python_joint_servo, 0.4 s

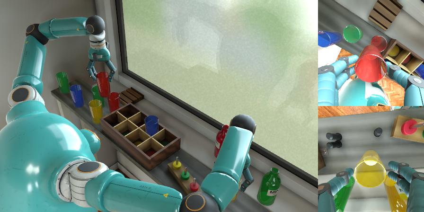R joints 89 92 -66 96 102 -95 -67, 454 -425 1041, 0 -1 -100, -5 100 -1, 69, tips 0 -44 146, 12 43 147, -12 43 147. L joints 118 81 -69 115 -59 104 8, 367 228 1160, 0 1 -100, 55 -84 -1, 48, tips 0 33 145, 12 -33 147, -12 -32 147. Torso joints 463. Base. Camera -138 -776 1868, 49 61 -62, 77 -64 -1
right.servo_j([1.558, 1.614, -1.145, 1.675, 1.788, -1.657, -1.174])
right.gripper.move(0.069)
right.move_thumb(0.000, -0.044, 0.146)
right.move_index(0.012, 0.043, 0.147)
right.move_middle(-0.012, 0.043, 0.147)
left.servo_j([2.065, 1.421, -1.200, 2.005, -1.025, 1.807, 0.140])
left.gripper.move(0.048)
left.move_thumb(0.000, 0.033, 0.145)
left.move_index(0.012, -0.033, 0.147)
left.move_middle(-0.012, -0.032, 0.147)
torso.move(0.463)
base.move(0.000, 0.000, 0.000)

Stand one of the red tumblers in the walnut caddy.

right.servo_j([1.553, 1.612, -1.149, 1.674, 1.788, -1.652, -1.175])
right.gripper.move(0.070)
right.move_thumb(0.000, -0.045, 0.146)
right.move_index(0.012, 0.042, 0.147)
right.move_middle(-0.012, 0.042, 0.147)
left.servo_j([2.158, 1.093, -1.234, 1.934, -1.010, 1.723, 0.397])
left.gripper.move(0.034)
left.move_thumb(0.000, 0.024, 0.144)
left.move_index(0.012, -0.025, 0.146)
left.move_middle(-0.012, -0.025, 0.146)
torso.move(0.464)
